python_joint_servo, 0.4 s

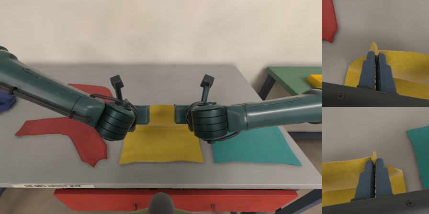R joints 88 35 -100 127 -151 87 -82, 486 -89 295, 80 1 -60, 1 -100 0, 4. L joints 112 25 -124 127 37 -74 118, 485 85 292, 79 -1 -61, -1 -100 1, 4. Torso joints 324. Base. Head 0 41. Camera 114 0 635, 75 0 -66, 0 -100 0
right.servo_j([1.541, 0.605, -1.745, 2.222, -2.638, 1.526, -1.431])
right.gripper.move(0.004)
left.servo_j([1.959, 0.441, -2.170, 2.213, 0.651, -1.297, 2.055])
left.gripper.move(0.004)
torso.move(0.324)
base.move(0.000, 0.000, 0.000)
head.move(0.002, 0.720)

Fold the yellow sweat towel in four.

right.servo_j([1.503, 0.546, -1.914, 2.377, -2.855, 1.706, -1.225])
right.gripper.move(0.000)
left.servo_j([1.863, 0.366, -2.245, 2.373, 0.447, -1.543, 2.268])
left.gripper.move(0.000)
torso.move(0.325)
